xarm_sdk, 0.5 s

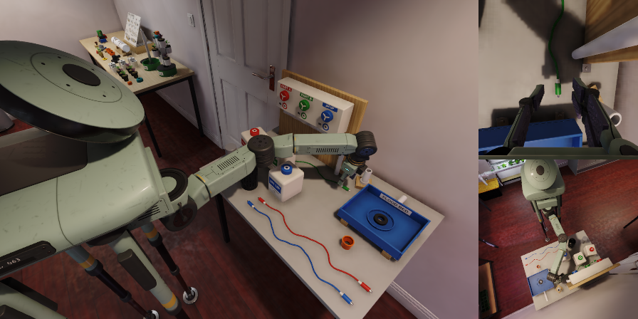R 929 -58 74, 13 20 -97, 97 18 17, 50. Base. Camera 241 -507 864, 29 68 -67, 89 -45 -7
arm.set_servo_cartesian([929.4, -57.8, 74.4, 170.1, -9.6, 102.0])
arm.set_gripper_position(354)
base.move(0.0, 0.0, 0.0)

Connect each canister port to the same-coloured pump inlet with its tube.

arm.set_servo_cartesian([929.5, -59.1, 72.0, 169.8, -9.0, 102.0])
